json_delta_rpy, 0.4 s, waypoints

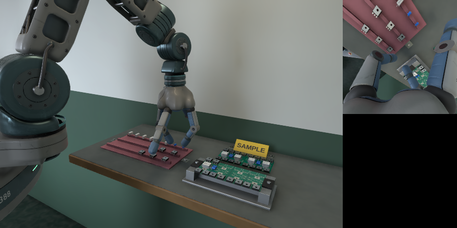R 516 226 84, 6 -4 -100, 83 -55 7, 26, tips 0 -22 158, 124 0 138, 0 23 157, -124 0 138. Base. Camera 455 -417 341, 6 96 -27, 100 -6 3

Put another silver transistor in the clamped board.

{"arm": {"position": {"x": -32.7, "y": 43.1, "z": -0.1}, "rotation": {"roll": 0.0, "pitch": 0.3, "yaw": 42.8}, "thumb": {"thumb_x": 0.0, "thumb_y": 0.2, "thumb_z": 0.0}, "index": {"index_x": -0.2, "index_y": 0.0, "index_z": -0.2}, "middle": {"middle_x": 0.0, "middle_y": -0.4, "middle_z": 0.0}, "ring": {"ring_x": 0.2, "ring_y": 0.0, "ring_z": -0.2}}, "base": {"forward": 0.3, "left": 0.0, "turn_left": 0.0}}
